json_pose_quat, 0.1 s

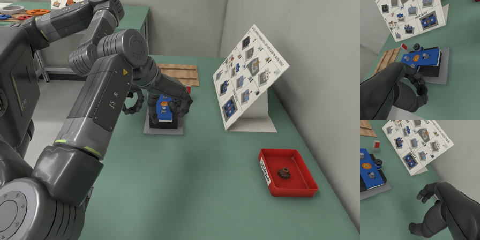R 481 -210 188, 0 1 -100, 96 28 0, 56, tips 15 12 125, 24 82 125, 6 82 125, -10 40 66, -21 39 59. L 394 -28 89, 0 0 -100, -91 -41 0, 19, tips 15 -30 124, 23 -65 125, 6 -65 125, -10 -42 56, -22 -42 51. Base. Camera 378 -688 557, 22 76 -62, 97 -24 4
{"right": {"position": [0.481, -0.210, 0.188], "rotation": [0.002, -0.602, -0.799, -0.002], "gripper": 0.056, "thumb": [0.015, 0.012, 0.125], "index": [0.024, 0.082, 0.125], "middle": [0.006, 0.082, 0.125], "ring": [-0.010, 0.040, 0.066], "little": [-0.021, 0.039, 0.059]}, "left": {"position": [0.394, -0.028, 0.089], "rotation": [0.002, -0.839, 0.544, -0.002], "gripper": 0.019, "thumb": [0.015, -0.030, 0.124], "index": [0.023, -0.065, 0.125], "middle": [0.006, -0.065, 0.125], "ring": [-0.010, -0.042, 0.056], "little": [-0.022, -0.042, 0.051]}, "base": [0.000, 0.000, 0.000]}

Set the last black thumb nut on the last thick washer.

{"right": {"position": [0.481, -0.210, 0.187], "thumb": [0.015, 0.011, 0.125], "index": [0.024, 0.083, 0.125]}, "left": {"position": [0.430, -0.006, 0.114], "rotation": [0.001, -0.855, 0.518, 0.003], "gripper": 0.005, "thumb": [0.017, -0.051, 0.117], "index": [0.022, -0.054, 0.122], "middle": [0.005, -0.054, 0.120], "ring": [-0.011, -0.042, 0.056], "little": [-0.022, -0.042, 0.050]}}
